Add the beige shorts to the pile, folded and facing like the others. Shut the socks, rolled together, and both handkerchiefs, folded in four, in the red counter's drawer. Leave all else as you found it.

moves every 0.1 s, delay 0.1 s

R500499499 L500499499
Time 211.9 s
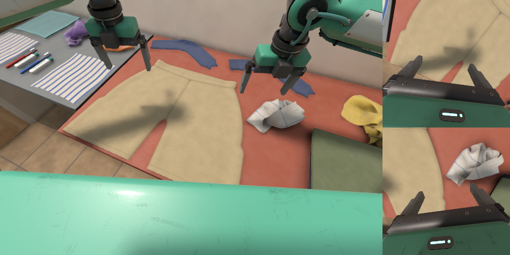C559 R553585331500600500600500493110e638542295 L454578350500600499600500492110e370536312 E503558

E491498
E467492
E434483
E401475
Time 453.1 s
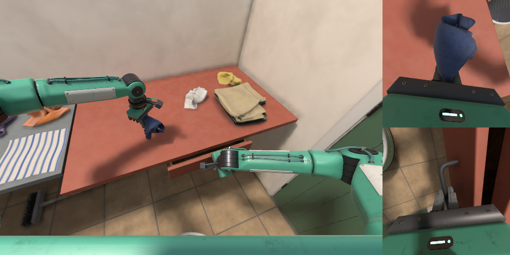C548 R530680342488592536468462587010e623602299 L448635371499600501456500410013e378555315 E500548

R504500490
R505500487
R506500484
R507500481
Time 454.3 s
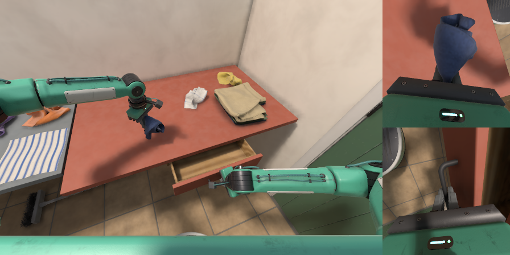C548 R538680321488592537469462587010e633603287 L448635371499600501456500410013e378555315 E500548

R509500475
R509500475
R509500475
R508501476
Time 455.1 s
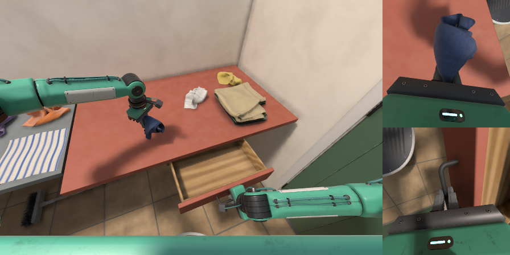C548 R545680302488592537469462587010e640603276 L448635371499600501456500410013e378555315 E500548

R503501489
R502501491
hold
R500501497
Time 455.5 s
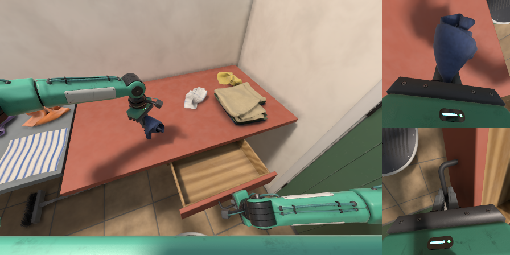C548 R546680298488592537469462587010e642603274 L448635371499600501456500410013e378555315 E500548

hold
hold
R500501499499500501510 L504499496500501500500
R500501499499500501516 L508499493500503500500
L512499489500504500500
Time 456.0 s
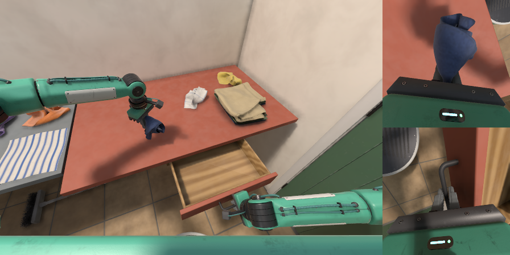C548 R546680297488593536469462587023e642603273 L449635370499600501456500410013e378555315 E500548

R499498499 L516499487500505500500
R500493498 L520500484500506500500
R501488497499500499500 L523500482500507500500
R501482496498500499500 L524501481500508499500
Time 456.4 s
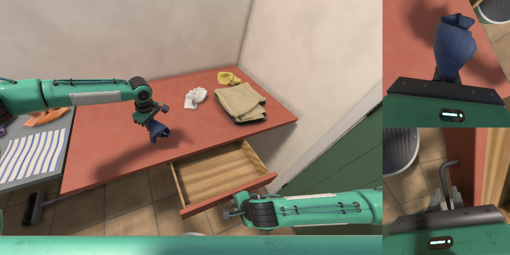C548 R547679297488593535469463587026e642602273 L456635365499600501449500414012e380555317 E500548

R501477496497500499500e502488507 L523502480500508499500
R506474499495500498500 L523502480500508500500
R512473503492501497500 L523502481499508500500
R521473508491501497500 L523503482499508500500
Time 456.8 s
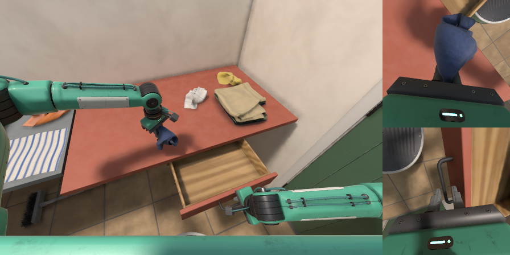C548 R549669296490595529468469590026e644597275 L467636357499600501439500421012e385556319 E500548

R527475512491500497500 L522503482500508500500
R528476513491500497500 L522503482500508499500
R525476513492500497500 L522503482500508499500
R520476514494500498500 L520503483500508500500
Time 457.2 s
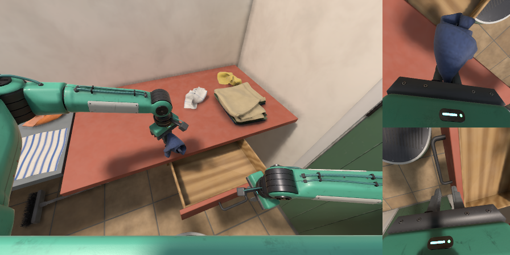C548 R560658301494599516467483593026e650584272 L476638349500600500431500428012e390558323 E500548

R517476517496500498500 L521504482500508500500
R516477518497500499500 L520506483500507500500e518499509
R514477520498500499503 L520507483500507499500e519498509
R512477523498500499500e501494500 L519508483500507499500e518504508
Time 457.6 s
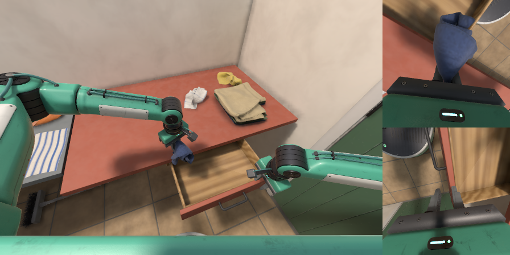C548 R568648309496599510467489594026e654575269 L485641342500600500423500436012e397558326 E500548

R510478525498500499500e498489507 L518511484500506500500
R509477528498500499500 L519514484500506500500
R507478529498500499500 L518516484500507500500
R506479531497501499500 L518518484500507499500
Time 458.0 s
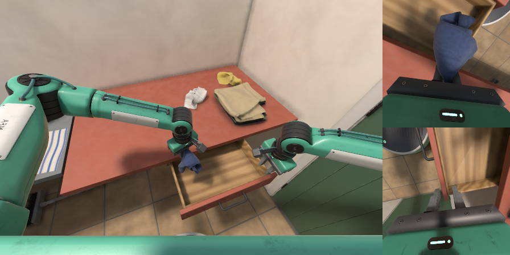C548 R572639320497600507467493594029e654570270 L493646335500600500417500444012e405561329 E500548

R504478533497501499500 L518519485500507499500
R503478535498500499500 L518520486500507500500
R501480535498500498500 L516520485500507500500
R500483532 L514518487500506500500
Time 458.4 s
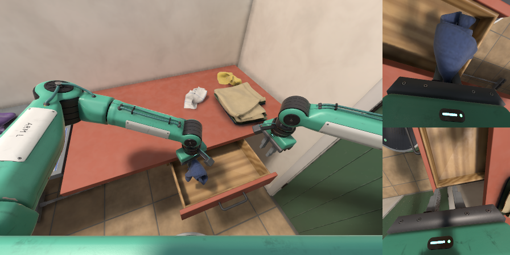C548 R575630335499600503467497594029e651568277 L501655329500600500412500452012e413567331 E500548

R498486526499500499500 L511515489500505499500
R498489520 L509512492
R498492513499500500500e492497512 L505508494500502500500
R499496507e496495507 L502504496
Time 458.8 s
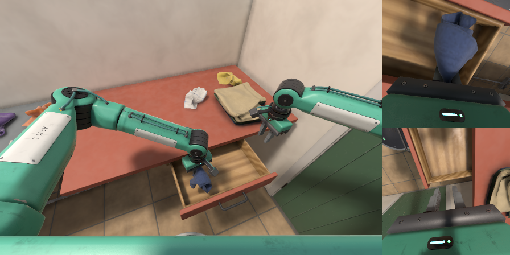C548 R574625346500600501467499594029e646567285 L506661325500600500410500457012e419572332 E500548

R499498502e498497504
Re499501502 Le502497501
hold
hold
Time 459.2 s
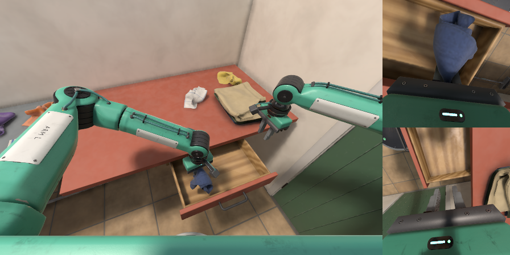C548 R574624347500600500467500594029e646565287 L507662324500600500409500458012e421572332 E500548

hold
hold
R498499499
L498499499
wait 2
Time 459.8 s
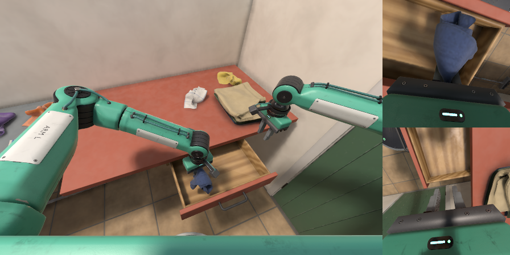C548 R574624347500600500467500594029e645565287 L506662324500600500409500458012e421572332 E500548

hold
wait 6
L501504501501501500500
L503510502502501501500
L505516504504501501500
